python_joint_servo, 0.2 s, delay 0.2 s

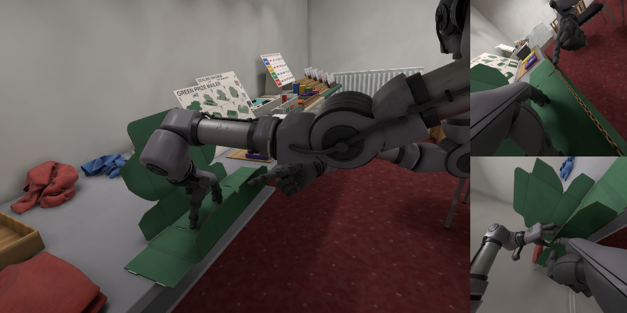R joints -11 -1 116 75 -55 42, 441 -45 855, 5 98 19, 95 1 -32, 0, tips 31 82 89, 30 138 103, 5 40 64, -11 38 58, -27 36 55. L joints 57 -15 37 30 -88 -91, 635 3 795, 10 -5 -99, 21 98 -3, 96, tips 15 12 123, 25 -100 126, 5 -106 125, -11 -40 66, -27 -38 59. Torso joints 366. Base. Camera 394 534 1150, 25 -90 -36, -97 -23 -11
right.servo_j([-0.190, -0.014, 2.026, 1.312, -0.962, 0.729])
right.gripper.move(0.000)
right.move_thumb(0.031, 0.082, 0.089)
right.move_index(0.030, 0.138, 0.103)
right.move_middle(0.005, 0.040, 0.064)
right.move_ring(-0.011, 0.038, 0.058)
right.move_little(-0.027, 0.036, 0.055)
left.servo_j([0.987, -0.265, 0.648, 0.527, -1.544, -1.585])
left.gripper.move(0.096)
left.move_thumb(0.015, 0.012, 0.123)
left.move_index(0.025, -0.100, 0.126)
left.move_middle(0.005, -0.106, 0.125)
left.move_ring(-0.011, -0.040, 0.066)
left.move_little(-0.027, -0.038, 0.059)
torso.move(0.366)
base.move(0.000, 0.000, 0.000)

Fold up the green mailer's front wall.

right.servo_j([-0.231, 0.011, 1.971, 1.498, -0.914, 0.452])
right.move_thumb(0.031, 0.083, 0.089)
right.move_index(0.030, 0.143, 0.098)
right.move_middle(0.005, 0.041, 0.064)
left.servo_j([0.964, -0.268, 0.660, 0.508, -1.542, -1.591])
left.gripper.move(0.085)
left.move_thumb(0.017, 0.008, 0.123)
left.move_index(0.024, -0.090, 0.128)
left.move_little(-0.027, -0.037, 0.060)
